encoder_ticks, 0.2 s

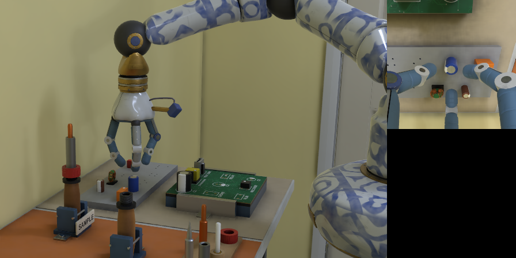R joints -121 -66 -114 84 -62 71 -29, 557 -204 79, 0 0 -100, 72 69 0, 39, tips 0 -31 147, 22 13 147, -22 13 147. Torso joints 542. Base. Camera 419 1029 455, 1 -97 -24, -100 -2 2
674,1293,750,3002,1342,2855,1717,39,0,-31,147,22,13,147,-22,13,147,542,0,0,2048

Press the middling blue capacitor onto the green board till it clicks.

673,1284,742,3007,1332,2842,1722,35,0,-28,146,22,13,147,-22,13,147,542,0,0,2048
